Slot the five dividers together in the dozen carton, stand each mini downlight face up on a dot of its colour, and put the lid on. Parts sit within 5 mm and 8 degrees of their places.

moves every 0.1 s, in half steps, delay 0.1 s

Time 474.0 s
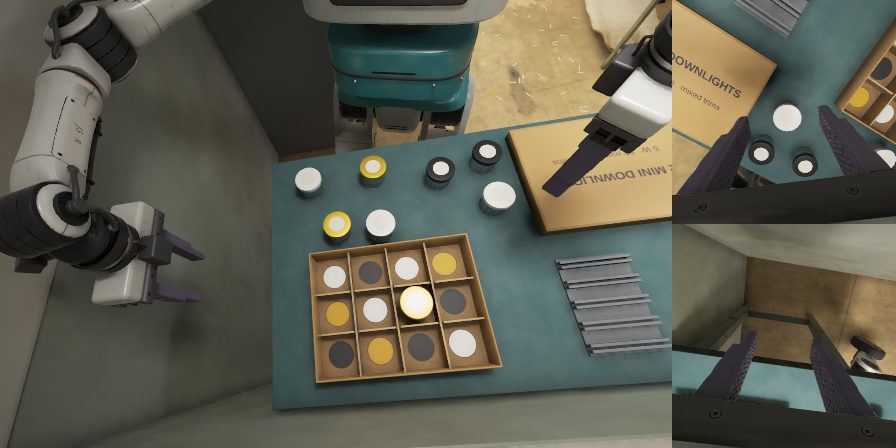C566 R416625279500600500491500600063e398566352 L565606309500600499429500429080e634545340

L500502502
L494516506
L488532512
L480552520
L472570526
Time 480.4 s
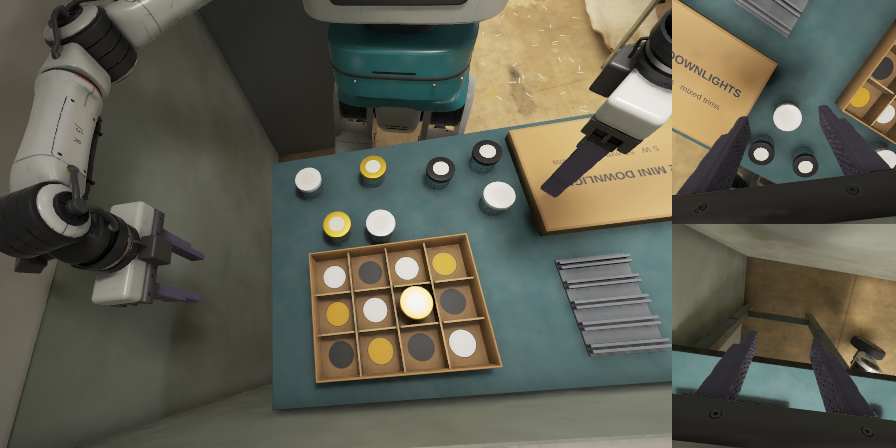C566 R416625279500600500491500600063e398566352 L565607310500600500429500429080e634546339

L476562522
L470578529
L467590533e479506470
L471590531e477506468
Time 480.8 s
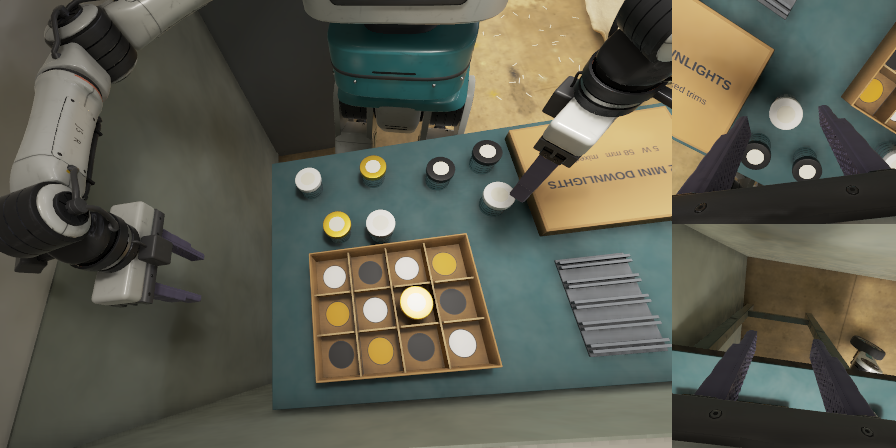C566 R416625279500600500491500600063e398566352 L559622315501600500429500429080e632547335

L476580524
L484564516
L492548508
L498530502
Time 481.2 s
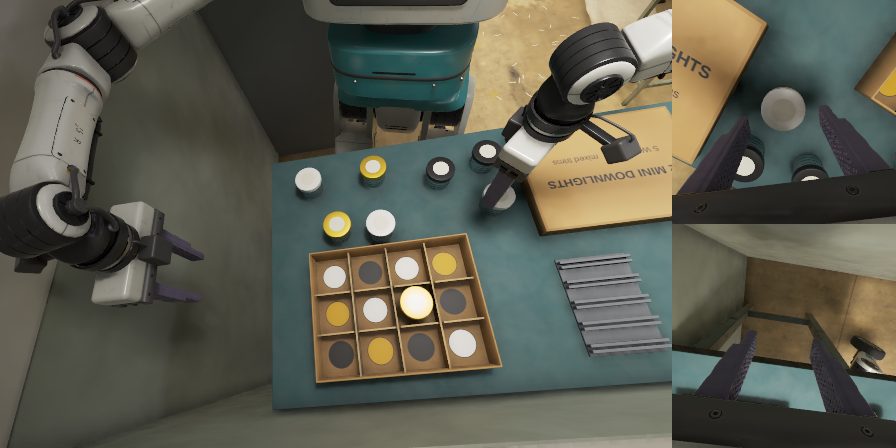C566 R416625279500600500491500600063e398566352 L555638320501600500429500429080e627550328

hold
hold
hold
L500500500
L500498500
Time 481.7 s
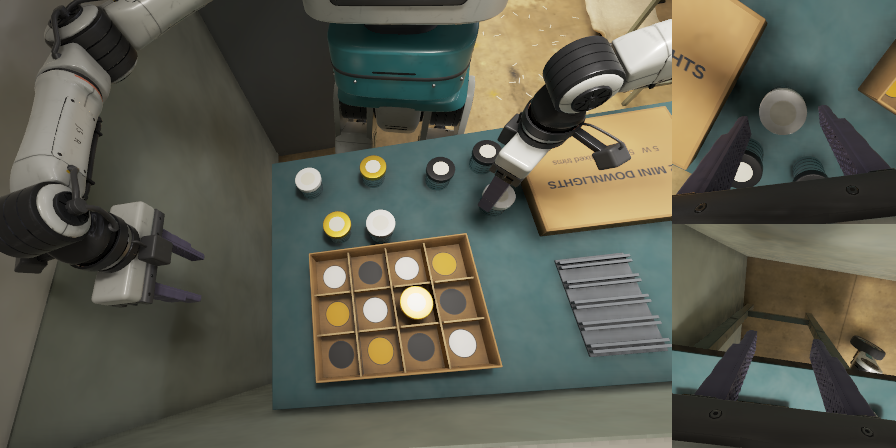C566 R416625279500600500491500600063e398566352 L555641320500600500429500429080e626551327

L504486496
L510468490
L516446484
L522430480e523484534
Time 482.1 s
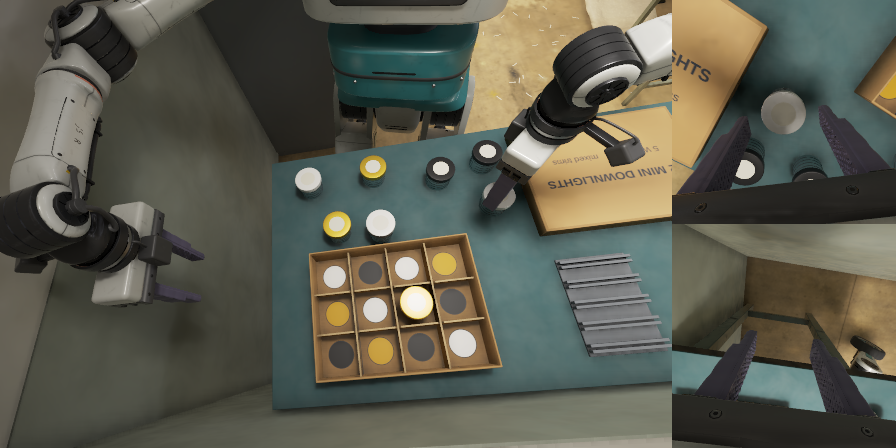C566 R416625279500600500491500600063e398566352 L556636318500600500429500429080e628551329

L526414474e523482536
L530406471e521484534
L528412474502500500500e514486526
L524426478e506486516
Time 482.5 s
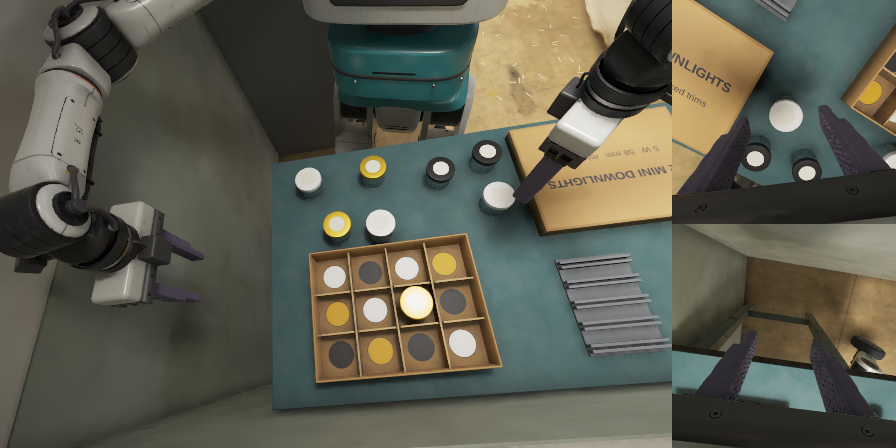C566 R416625279500600500491500600063e398566352 L562617313500600500429499429080e633548337

L518446482
L512464488
L506482494
hold
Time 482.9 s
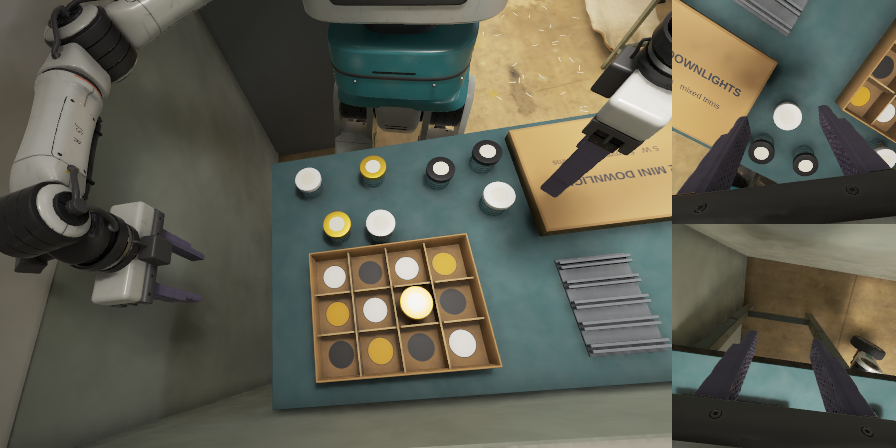C566 R416625279500600500491500600063e398566352 L565606309500600500429500429080e634546339

hold
hold
L494516506
L486532512
L480554520
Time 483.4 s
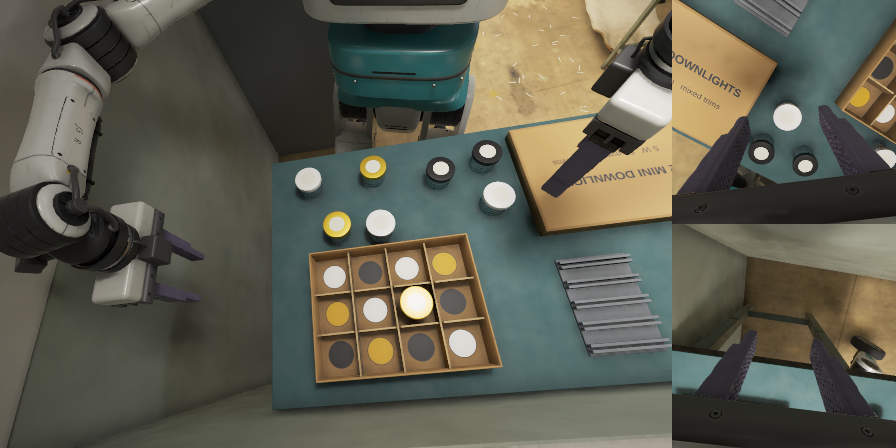C566 R416625279500600500491500600063e398566352 L565607310500600500430500429080e634545339

L474570526
L469586531e484506474
L467592533e479506468
L474586526e475514466
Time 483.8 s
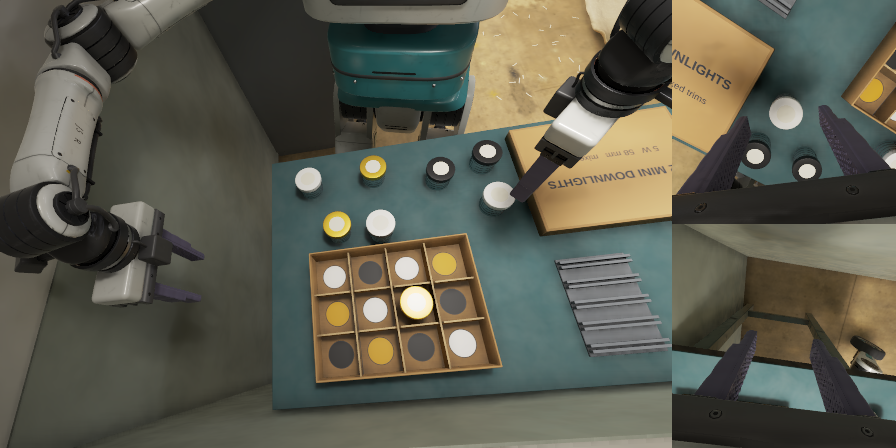C566 R416625279500600500491500600063e398566352 L560622315500600500430500429080e631547335

L482572518e479516470
L488556510e486514478
L494540506
L498520502
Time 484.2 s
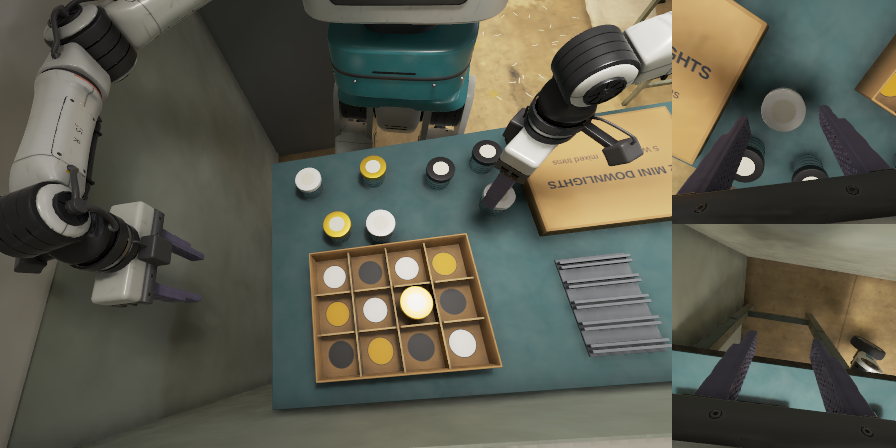C566 R416625279500600500491500600063e398566352 L555638319500600500429501429080e627550328

hold
hold
hold
hold
L504484496
